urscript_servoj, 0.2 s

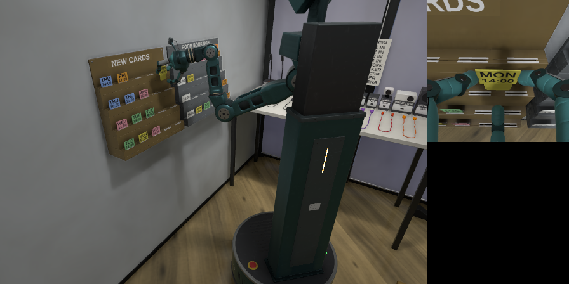R joints -62 55 117 18 -92 131, 354 523 1099, 57 59 -57, 42 -81 -41, 55, tips 0 -36 152, 32 18 152, -30 17 152. Torso joints 480. Base. Camera -864 528 1367, 87 -16 -46, -19 -98 -1
servoj([-1.0893, 0.9599, 2.0396, 0.3092, -1.6056, 2.2918])
rq_move(160)
set_thumb([0.000, -0.036, 0.152])
set_index([0.032, 0.018, 0.152])
set_middle([-0.030, 0.017, 0.152])
set_torso([0.480])
set_base([0.000, 0.000, 0.0000])

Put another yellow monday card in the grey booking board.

servoj([-0.9585, 0.8657, 2.1436, 0.4358, -1.6263, 2.2809])
rq_move(186)
set_thumb([0.000, -0.034, 0.152])
set_index([0.029, 0.017, 0.152])
set_base([0.000, 0.000, 0.0005])
